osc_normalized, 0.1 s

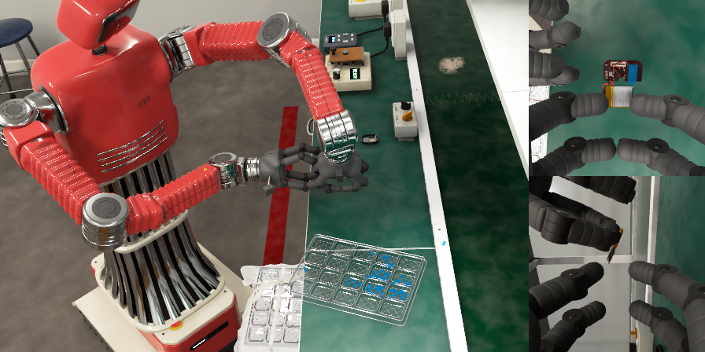R 568 265 88, 70 71 0, 0 0 -100, 19, tips 18 -17 146, 18 17 147, -18 18 147, -18 -18 147. L 639 261 75, -29 29 -91, 71 71 0, 14, tips 18 16 131, 18 -14 131, -18 -8 128, -18 8 128. Camera 1533 -552 1050, -66 44 -61, 63 77 -13

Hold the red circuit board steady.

[0.019, 0.024, 0.003, 0.000, 0.000, -0.014, 0.70, 0.000, 0.000, 0.000, 0.000, 0.000, 0.000, 0.000, 0.000, 0.000, 0.000, 0.000, 0.000, -0.012, -0.006, -0.002, 0.000, 0.000, 0.000, 1.00, 0.000, 0.000, 0.000, 0.000, 0.000, 0.000, 0.000, 0.000, 0.000, 0.000, 0.000, 0.000]
